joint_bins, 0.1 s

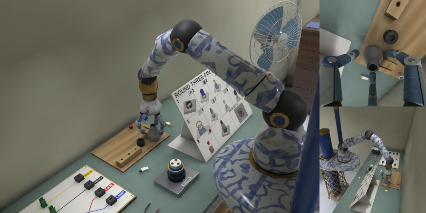R joints -7 54 -17 85 20 44 -14, 595 -38 61, 0 0 -100, 100 -7 0, 73, tips 0 -44 147, 39 22 147, -39 22 147. Torso joints 588. Base. Camera -148 714 795, 58 -63 -51, -76 -64 -8

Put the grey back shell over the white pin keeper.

129 131 129 127 128 126 128 115 128 129 128 127 127 128 129 127 128 128 128 128 128
